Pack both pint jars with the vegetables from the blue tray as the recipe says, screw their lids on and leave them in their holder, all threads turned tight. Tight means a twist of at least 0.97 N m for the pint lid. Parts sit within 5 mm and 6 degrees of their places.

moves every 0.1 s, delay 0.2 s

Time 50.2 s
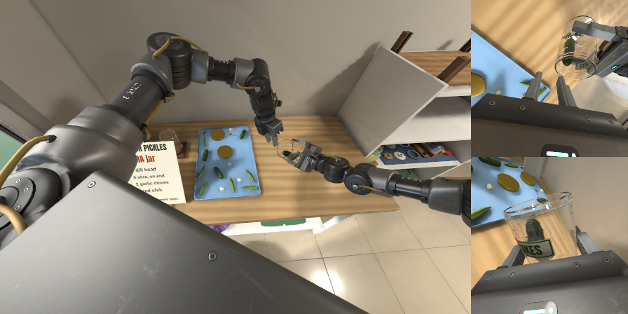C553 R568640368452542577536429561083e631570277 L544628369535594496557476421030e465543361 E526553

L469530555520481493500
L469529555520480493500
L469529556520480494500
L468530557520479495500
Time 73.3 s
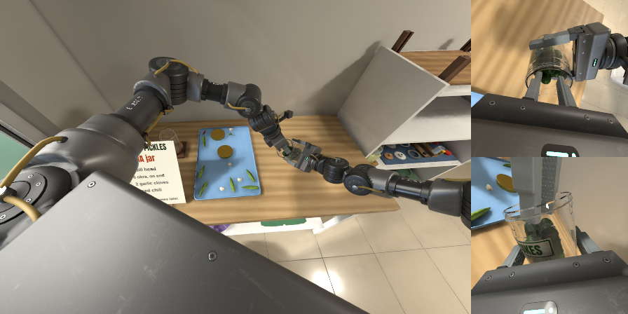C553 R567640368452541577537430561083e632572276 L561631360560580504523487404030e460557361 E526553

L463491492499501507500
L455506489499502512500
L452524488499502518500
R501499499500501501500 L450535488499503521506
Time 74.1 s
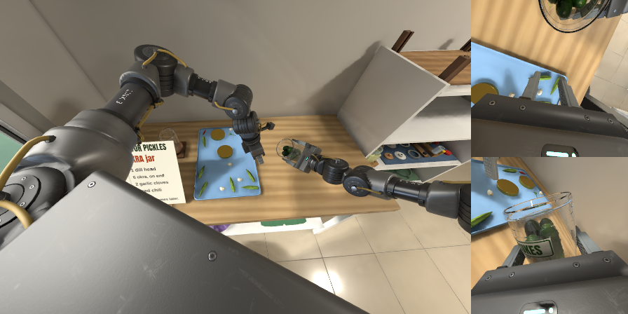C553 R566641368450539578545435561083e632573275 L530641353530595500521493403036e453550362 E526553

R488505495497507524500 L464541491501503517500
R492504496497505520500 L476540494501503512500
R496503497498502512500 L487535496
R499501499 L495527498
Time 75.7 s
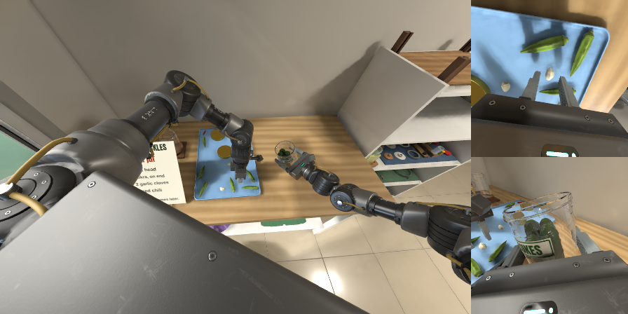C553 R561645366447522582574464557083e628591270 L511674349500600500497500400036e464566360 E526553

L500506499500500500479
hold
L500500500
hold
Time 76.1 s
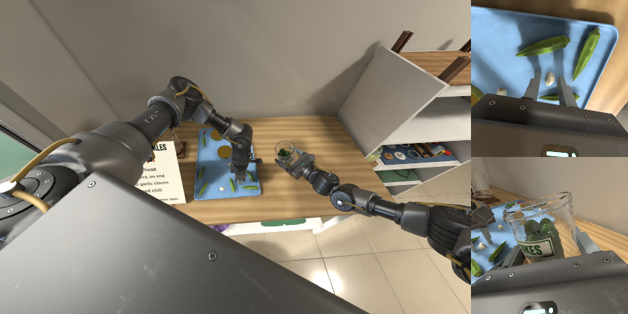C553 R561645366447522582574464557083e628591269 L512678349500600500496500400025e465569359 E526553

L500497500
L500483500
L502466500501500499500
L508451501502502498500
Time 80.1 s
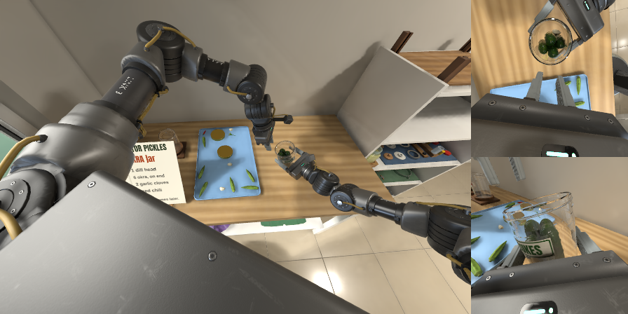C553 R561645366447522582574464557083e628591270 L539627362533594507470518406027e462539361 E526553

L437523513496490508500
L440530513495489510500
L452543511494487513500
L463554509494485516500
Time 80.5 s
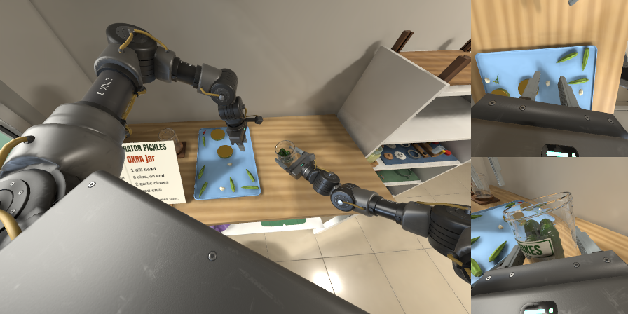C553 R561644366447522582574464557083e629591270 L513636369522597506482510402036e444540362 E526553

L479555505495488514500
L490550502497492510500
L496542500499496505500
L498532499
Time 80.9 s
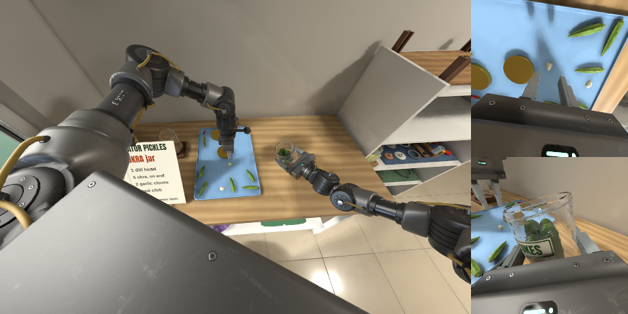C553 R561644366448522582574464557083e628591269 L499659372501600500499500400036e448554362 E526553

L499517499
hold
hold
hold
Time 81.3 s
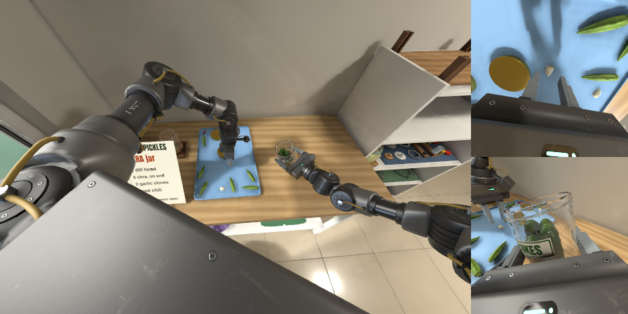C553 R561644366447522582574464557083e629591269 L499668372500600500501500400036e452561361 E526553

hold
L500507501500506500500e507502500
L500515501500511500500
L500521501500509500500e507515498
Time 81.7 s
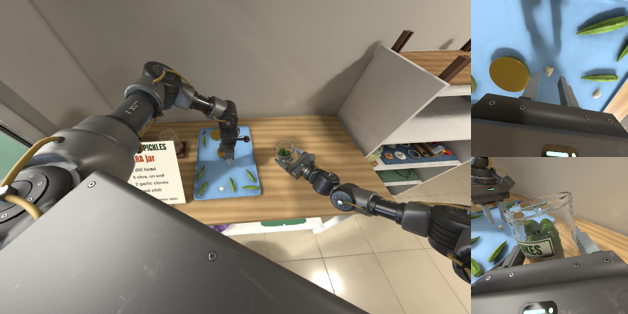C553 R561644366447522582574464557083e628591270 L499668372500600500500500400036e451561362 E526553

L500521500500504500500e503521497
L500515500e500517497
L499507499500500500479e499509498
hold
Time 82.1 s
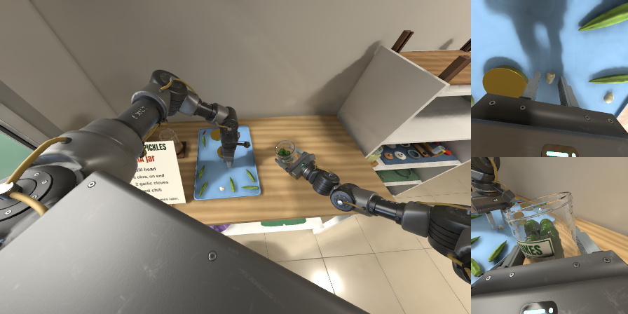C553 R561644366447522582574464557083e628591269 L499677372500600499489499401036e454566361 E526553

hold
hold
L501497500
L501482500
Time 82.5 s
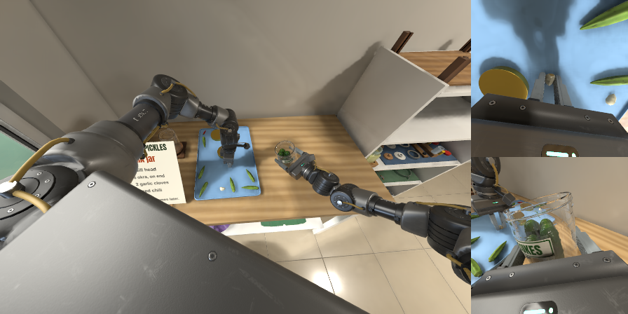C553 R561645366447522582574464557083e628591270 L499678372500600499489499401018e454568360 E526553

L502465500
L507451499501502498500
L512444498502504496500
L523440498503506493500
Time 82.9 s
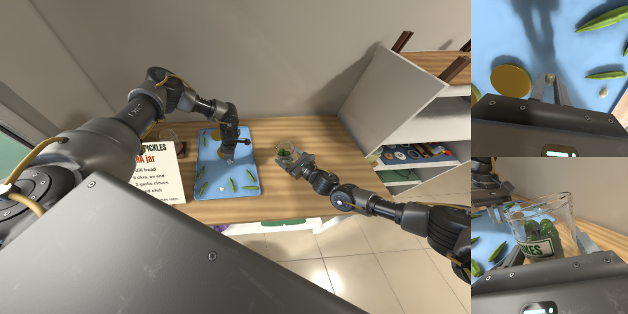C553 R561645366447522582574464557083e628591269 L500669372501600500489500401018e452564361 E526553

L532440497503507491500
L539442496503509490500
L543444495504510489500e505467498
L547449492504510489500
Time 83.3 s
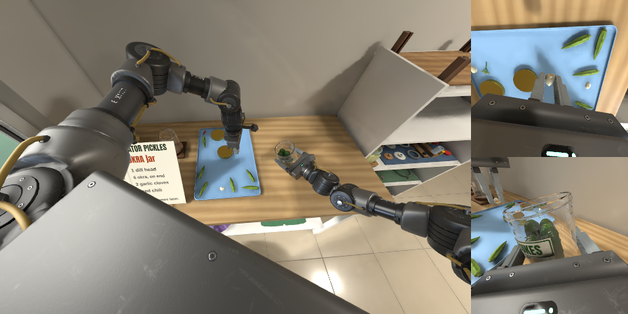C553 R561645366447522582574464557083e628591270 L510644372511599504481506402018e448549362 E526553

L552454489503509489500
L557463485503509490500
L560472482504509490500
L560482482503508491500
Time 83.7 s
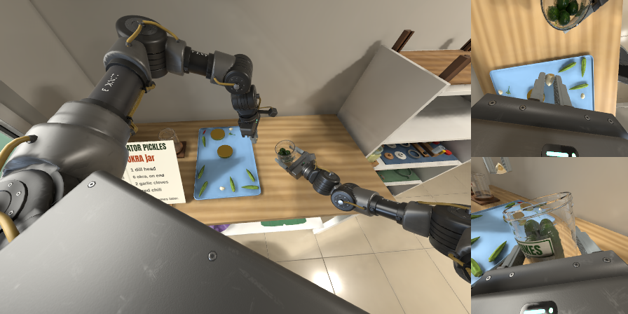C553 R561644366447522582574464557083e629590270 L530623368527596506469515406018e452537361 E526553

L555490484502507493500
L539505490502504496500
L522515496
L508514500
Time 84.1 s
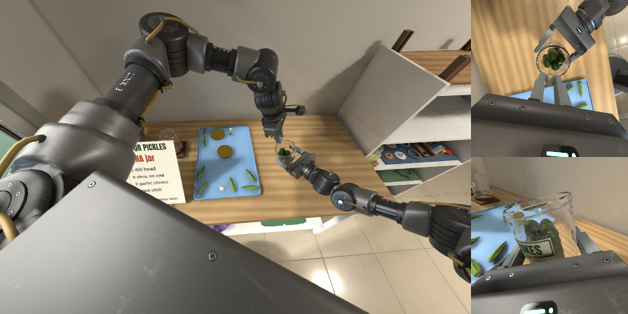C553 R561644366447522582574464557083e629590270 L553617361538592506461522411018e466535359 E526553

L501505501500500499500
L499500500
hold
hold
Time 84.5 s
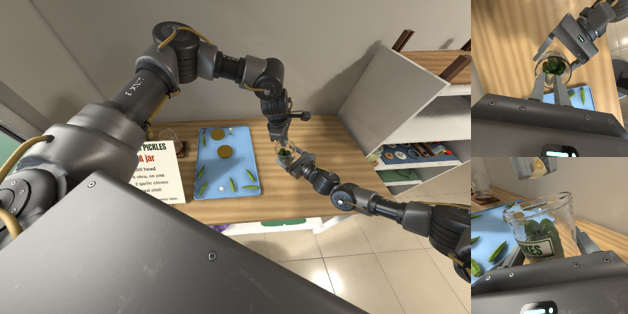C553 R561644366447522582574464557083e629590269 L557621361539592507461523411018e472539359 E526553

L505511500501503500500
L510521500502505500500
L510525500501504500500
L509520501501502500510
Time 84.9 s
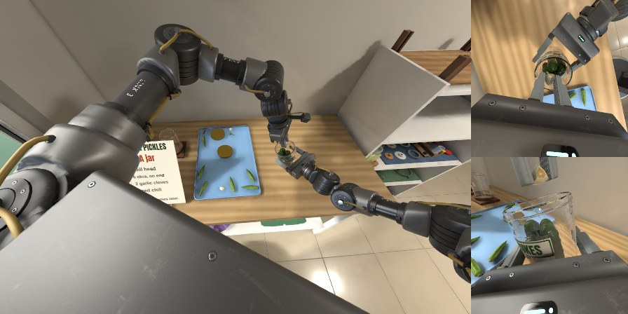C553 R561644366447522582574464557083e629590270 L558624361539592507459524412018e472540359 E526553

L505512500500500500509
hold
hold
hold
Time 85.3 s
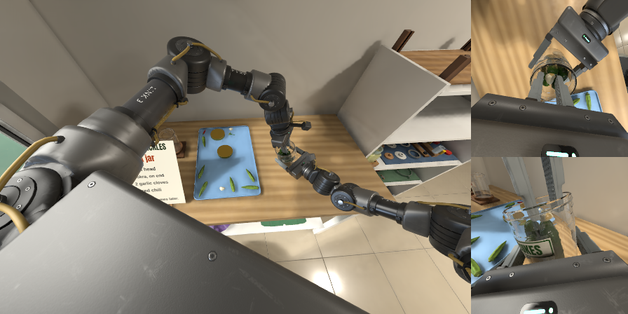C553 R561644366447522582574464557083e629590269 L561631361539592506457524413028e476545358 E526553

hold
L500500500
hold
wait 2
R499499499501501500500 L494489499
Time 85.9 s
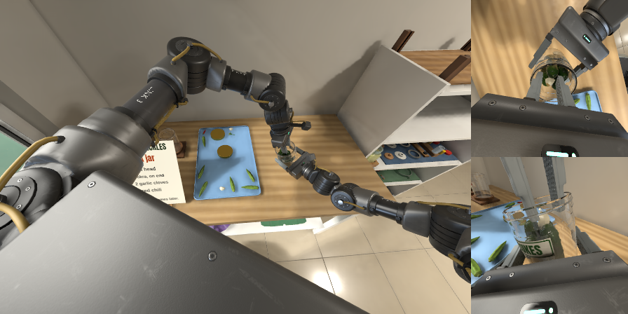C553 R561644366447522582574464557083e629590270 L561631361539592506457525413027e476546358 E526553

L490478498500498503500
R499498499 L489475497498491510500
R499498499500500501500 L493480495496483518500
R497499498499502508500 L498489496494479522500
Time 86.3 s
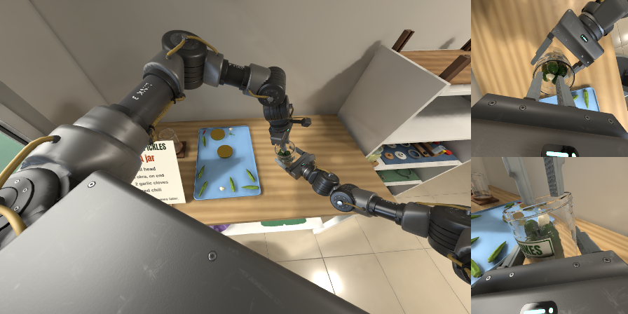C553 R561644366448522583574464556083e629591269 L559626361536593507458523412027e475542358 E526553

R493500498498503515500 L501495496492478522540e556487473
R490501498497503520500 L501499496492482517540e546491475
R487500498497503522500 L500498498495487511540e533492480
R487500498498502520500 L498499499497494505540
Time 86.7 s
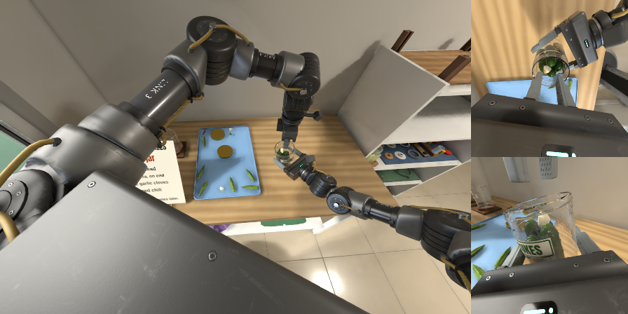C553 R558644366448516584580476555083e626595268 L557622360507600504481505402031e491535351 E526553

R489498498499501515500 L498499499499498502540
R495499499499501508500 L499500500500500501540
L500500500501500500527
hold
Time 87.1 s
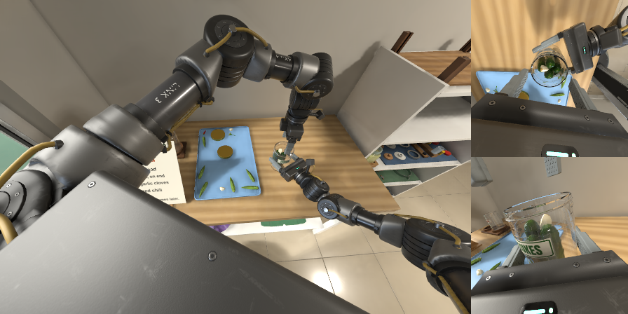C553 R555645365447505585585499553083e622604265 L558622359500600500489500401089e501534346 E526553

L500499499500500500500
hold
hold
hold
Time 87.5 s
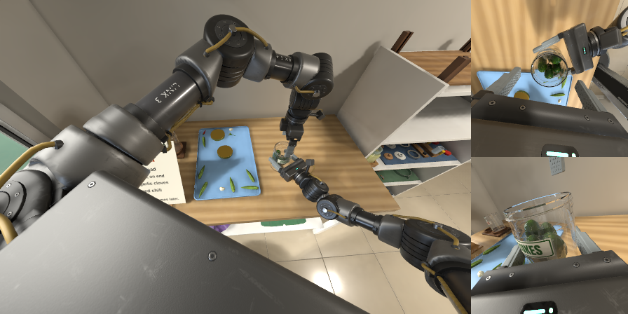C553 R555645365447505585585500553083e621605265 L558622359500600500489500401108e501534345 E526553

R500499499500499501500 L500509499
L500518499
R500499500 L500523499
L500522500
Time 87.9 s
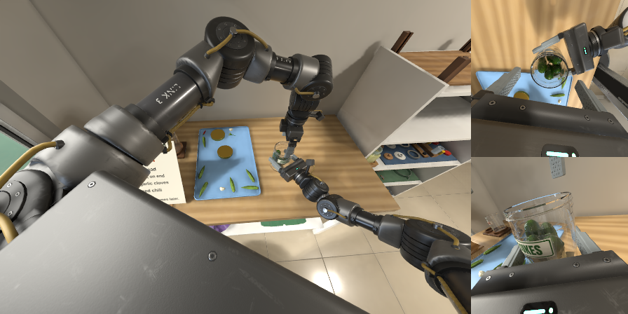C553 R555645365447505584585500553083e621605265 L558625359500600500489500401108e501535346 E526553

L499519500
L499515500500500500461
L500509499
L500504499
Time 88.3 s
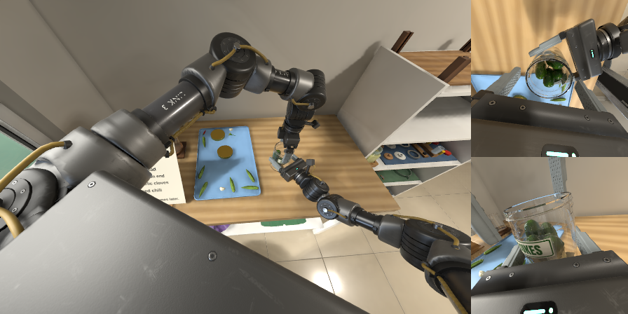C553 R555645365447505584585500553083e621605265 L558633359500600500489500401108e502541346 E526553

L500500500
hold
hold
R500499500500500500525
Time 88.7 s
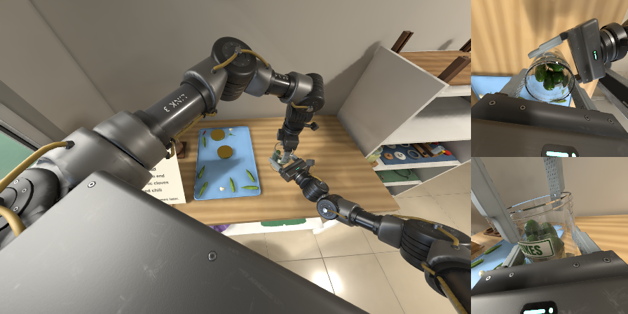C553 R555645365447505584584500554083e621605265 L558635359500600500489500401082e502543346 E526553

hold
hold
hold
L500495500
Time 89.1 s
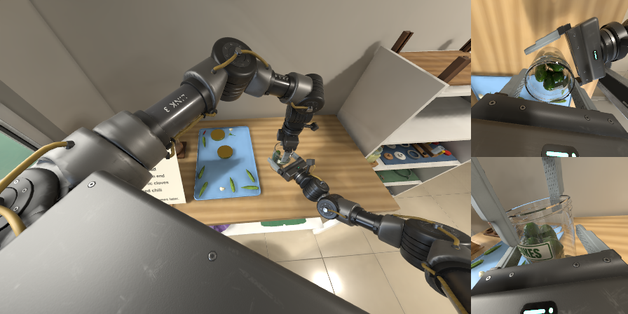C553 R555645365447505584584500554107e621605265 L558635359500600500489500401082e502543346 E526553

L500483500
L500468500
L500457499
L497454499
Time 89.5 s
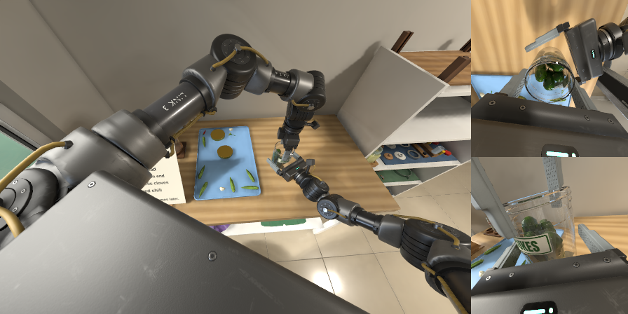C553 R555645365447505584584500554108e621605265 L558631359500600500489500401082e502541345 E526553

L487458504e484464501
L474466511e473466507
L457480518e459478516
L446492523e449489521
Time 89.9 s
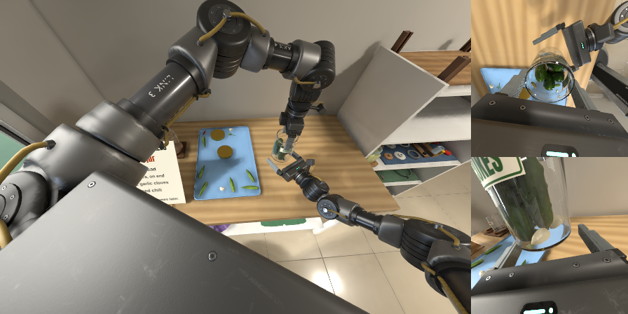C553 R555645365446505584584500554108e621604265 L554614361500600500489500401082e498528346 E526553

L440499526e445494520
L440499526e445496517
L441499524e446496513
L441499524e448496509
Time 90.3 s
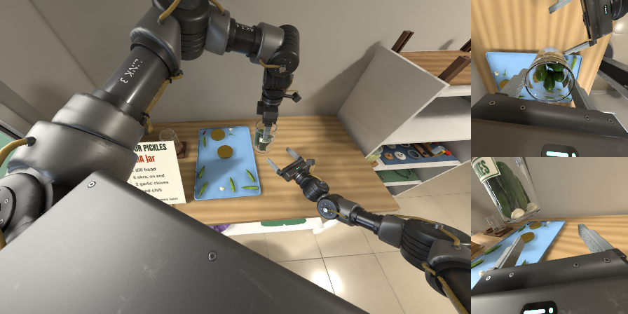C553 R555645365447505584584500554108e622604265 L533611370500600500489500401082e480522353 E526553

L440499524e449497506
L440499525e451498503
L440499526e451502502
L440499525
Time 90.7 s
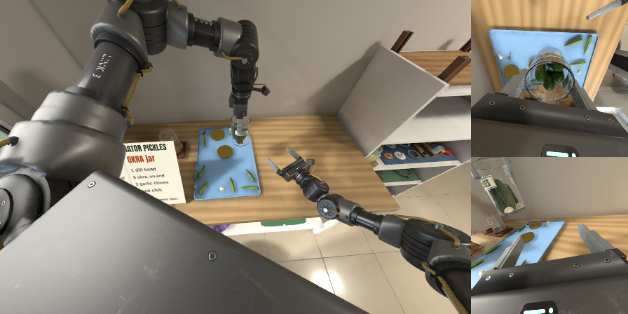C553 R555645365446505584584500554108e622604265 L505612382500600500489500401082e452521358 E526553

L440499523
R500500499 L440499522
L440499519
L438499516
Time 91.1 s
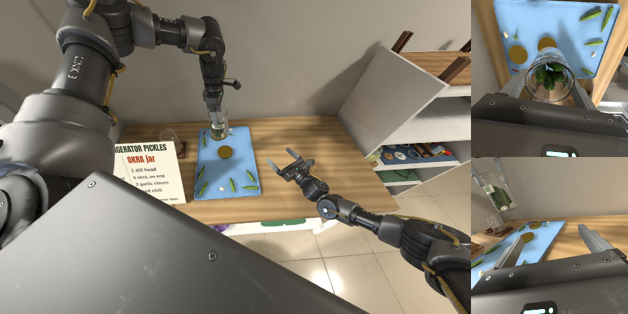C553 R555645365447505584584500554108e622605265 L483612391500600500489500401082e438523357 E526553

L437500510
L435500507
L435500502
L435501499e460502482
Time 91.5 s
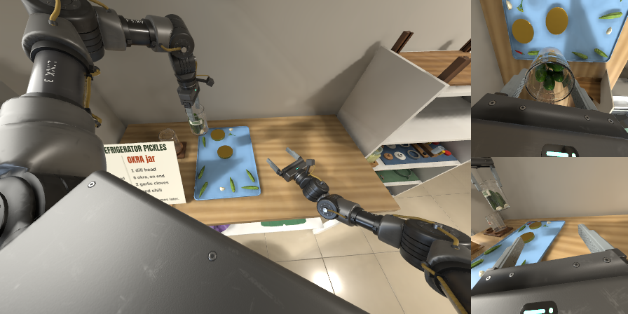C553 R555645365446505584584500554108e622605265 L454613397500600500489500401082e417525352 E526553

L436501496
L437501496
L437501496
L436501496
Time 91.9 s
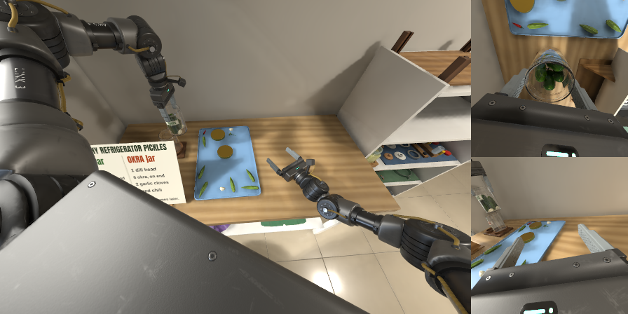C553 R555645365447505584584500554108e622605265 L431614397500600500489500401082e404526347 E526553

L436501496
L436502496
L442505496
L452510497
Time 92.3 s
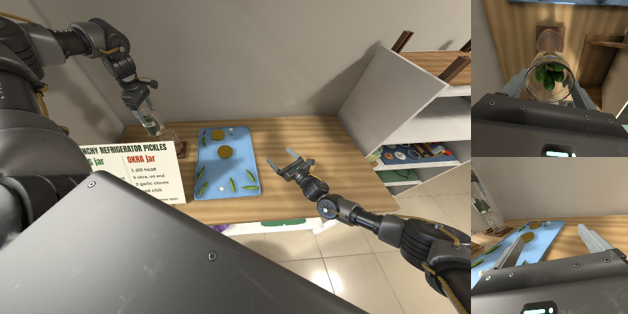C553 R555645365446505584584500554108e622604265 L401615395500600500489500401082e389531337 E526553

L469519498
L486528499e498517502
L497533500e500521504
L501534500500500500500e503522506
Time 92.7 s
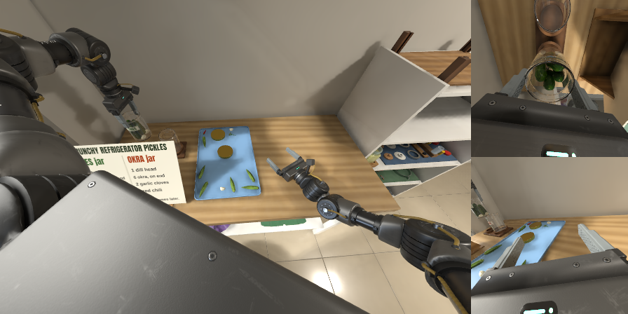C553 R555645365447505584584500554108e622604265 L387622395500600500489500401082e386534336 E526553

L501533500e501521504
L501533499
L500530499
L501524499
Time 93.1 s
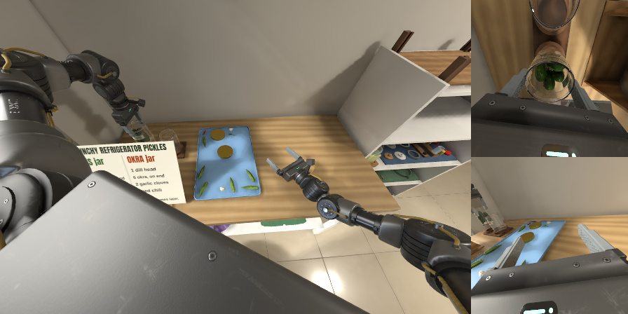C553 R555645365447505584584500554108e622605265 L387636395500600500489500401082e386543337 E526553

L501514499
hold
hold
hold
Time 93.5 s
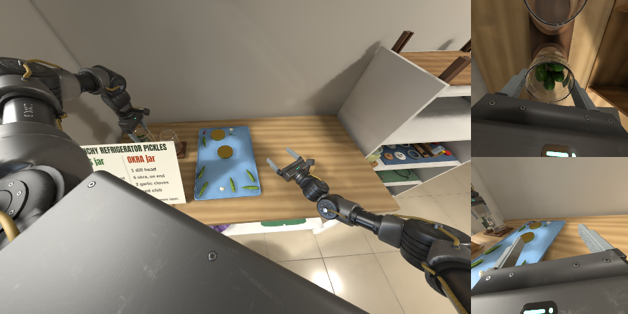C553 R555645365447505584584500554108e622605265 L387646395500600500489500401082e387548339 E526553

hold
hold
L501498500
hold
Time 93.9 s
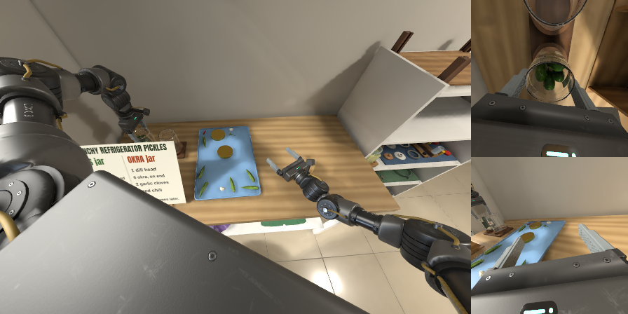C553 R555645365447505584584500554108e622605265 L387646395500600500489500401082e387548339 E526553

L501497500
hold
hold
hold
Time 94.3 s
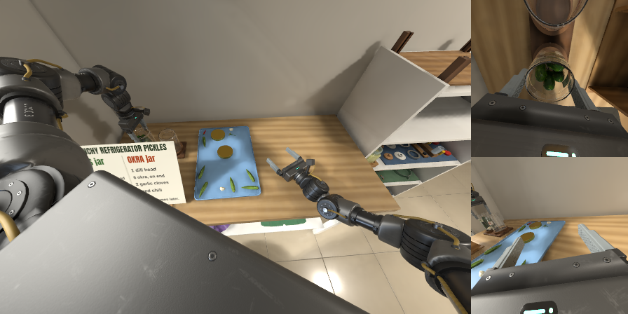C553 R555645365447505584584500554108e622605265 L387646395500600500489500401082e388548339 E526553

L501499499
L501501498
L501503498
L500503499
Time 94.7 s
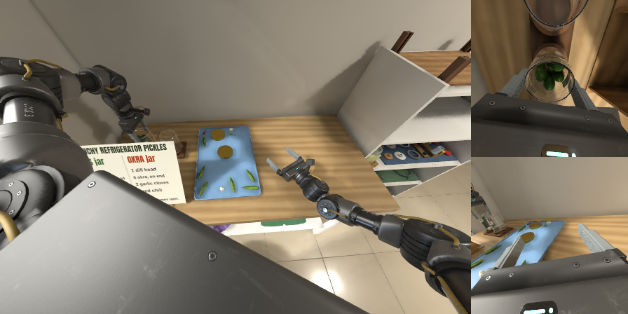C553 R555645365447505584584500554108e622605265 L387646395500600500489500401082e388548339 E526553

L500502499
L500502499
L501502500
L501502500
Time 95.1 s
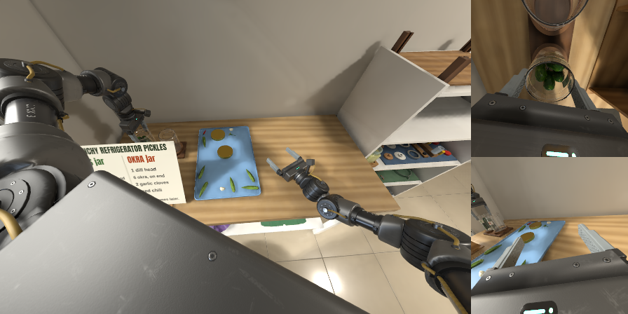C553 R555645365447505584584500554108e622605265 L387648394500600500489500401082e388549339 E526553

L501504500
L501506500
L501509500
L500500501
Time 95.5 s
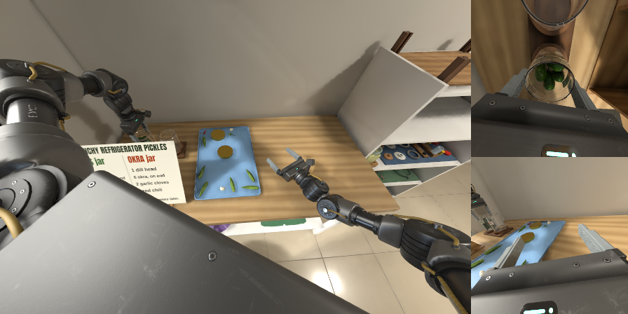C553 R555645365447505584584500554108e621605266 L387648395500600500489500401082e388550340 E526553

hold
L501500500
hold
hold
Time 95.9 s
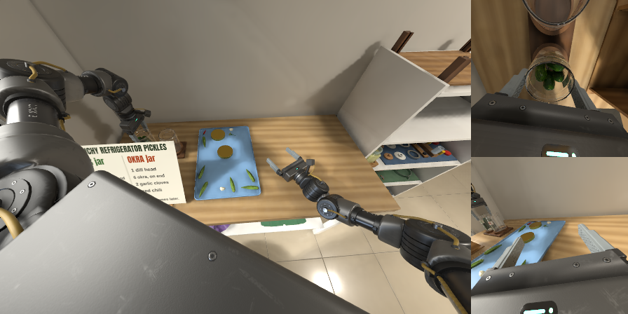C553 R555645365447505584584500554108e622605265 L387648395500600500489500401082e388549339 E526553

L501500500
hold
L502500500
L502501500
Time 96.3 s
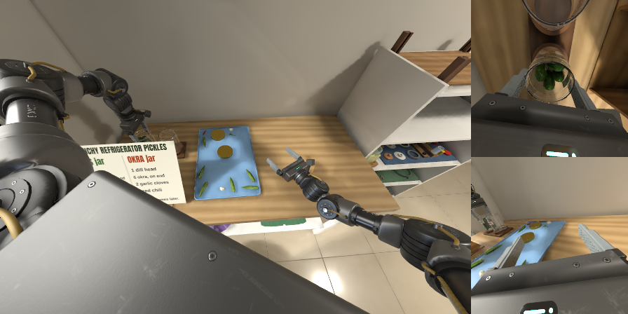C553 R555645365447505584584500554108e622605265 L387648395500600500489500401082e388549340 E526553

hold
hold
hold
L501497500
L501494500499500499500
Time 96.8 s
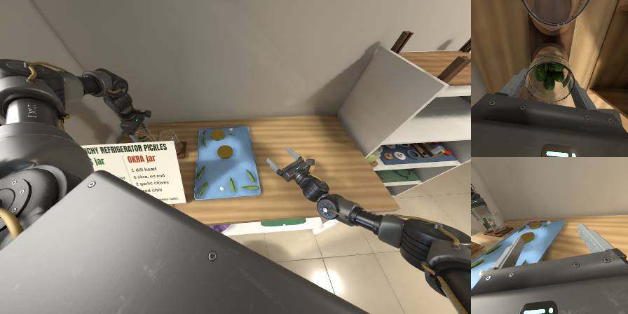C553 R555645365447505584584500554108e622605266 L387648395500600500489500401082e388549340 E526553

L500493499
L499495498
hold
L499498499
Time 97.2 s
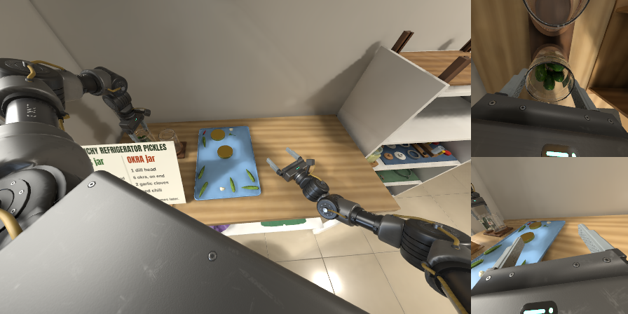C553 R555645365447505584584500554108e622604265 L387647394501600499489500401082e388549339 E526553

hold
hold
hold
hold
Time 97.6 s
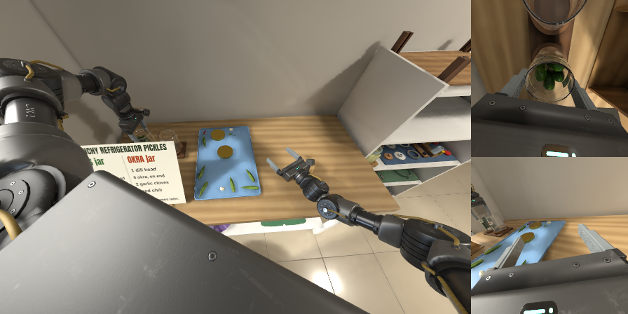C553 R555645365447505584584500554108e622604265 L386647394501600500489500401082e388549339 E526553

hold
L500497498
hold
L500498499
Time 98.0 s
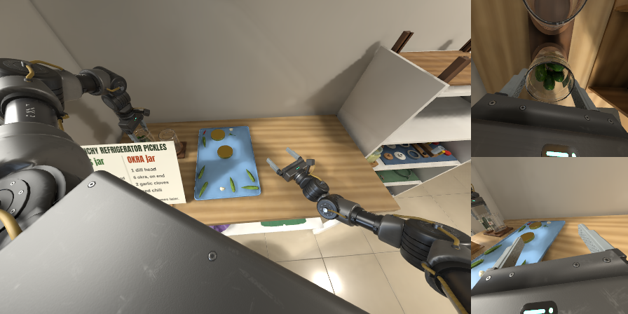C553 R555645365447505584584500554108e622605265 L386647394501600500489500401082e388549339 E526553

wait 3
L500499499
L501501500500500501500
L501501500
hold
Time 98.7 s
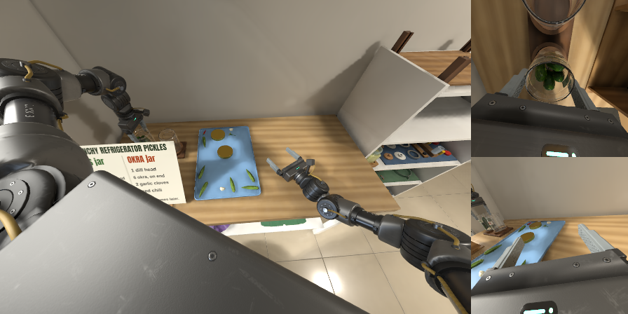C553 R555645365447505584584500554108e622605265 L386647394501600500489500401082e387549339 E526553

L500499500
L500500499
L500502499
L500502499
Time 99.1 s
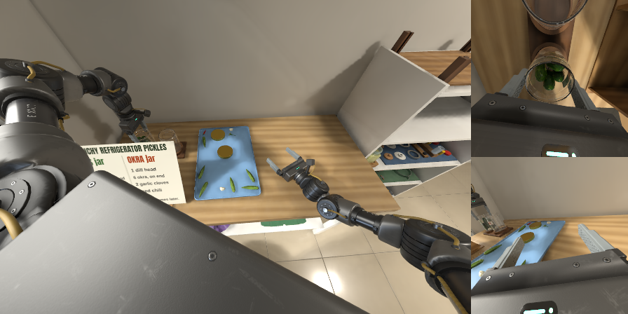C553 R555645365447505584584500554108e622605265 L386648394500600499489499401082e388549339 E526553

L500504499
L500506499
L500509499
L499499500
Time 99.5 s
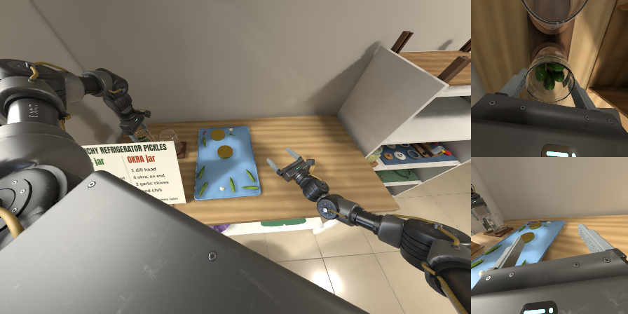C553 R555645365447505584584500554108e621605265 L386648395499600499489499401082e388550340 E526553

hold
hold
hold
hold
